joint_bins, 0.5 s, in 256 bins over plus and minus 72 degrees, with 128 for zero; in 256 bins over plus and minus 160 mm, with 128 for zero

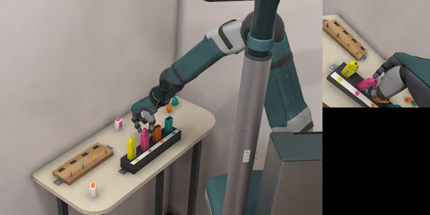R joints -43 18 121 10 -2, 408 347 104, -6 -9 -99, 70 70 -11, 14, tips 16 26 125, 16 67 126, 6 43 73. Torso joints 574. Base. Camera -905 455 1083, 82 -10 -56, -10 -99 3

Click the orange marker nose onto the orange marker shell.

134 128 111 152 108 49 128 126 128 127 131 128 128 128 129 128 128 128 128
